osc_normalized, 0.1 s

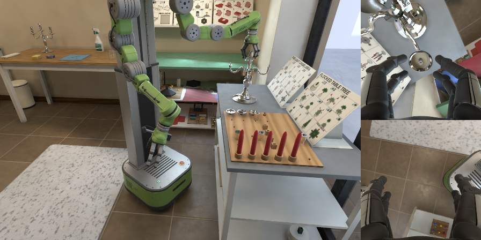R 341 -328 712, -20 -34 -92, -75 66 -8, 126, tips 18 -74 147, 18 74 147, -18 74 147, -18 -74 147. L 332 666 1004, 2 -2 -100, -100 3 -2, 54, tips 19 35 147, 18 -35 147, -18 -34 147, -18 34 147. Base. Camera 993 -865 1379, -57 66 -49, 76 65 -1

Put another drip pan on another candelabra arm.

[0.000, 0.000, 0.000, 0.000, 0.000, 0.000, -1.00, 0.000, 0.000, 0.000, 0.000, 0.000, 0.000, 0.000, 0.000, 0.000, 0.000, 0.000, 0.000, 0.073, -0.031, 0.098, 0.006, -0.003, -0.036, 0.12, 0.000, 0.000, 0.000, 0.000, 0.000, 0.000, 0.000, 0.000, 0.000, 0.000, 0.000, 0.000, 0.000, 0.000, 0.000]
